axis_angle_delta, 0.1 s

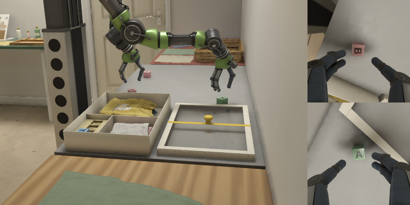R 671 -52 93, 0 0 -100, -69 -73 0, 57, tips 0 -37 145, 12 36 147, -12 37 147. L 212 25 94, 0 0 -100, 88 48 0, 56, tips 0 37 145, 12 -36 146, -12 -36 146. Base. Camera 733 -1659 560, -22 92 -32, 97 23 -3

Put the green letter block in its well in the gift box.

right position: -0.1 0.2 -2.3; rotation: 0.01 -0.03 -1.00 1.8; gripper: 5.2; thumb: 0.0 0.4 0.0; index: 0.0 -0.3 0.0; middle: 0.0 -0.3 0.0
left position: -0.3 0.1 -2.2; rotation: -0.05 0.01 -1.00 1.8; gripper: 5.1; thumb: 0.0 -0.4 0.0; index: 0.0 0.3 0.0; middle: 0.0 0.3 0.0
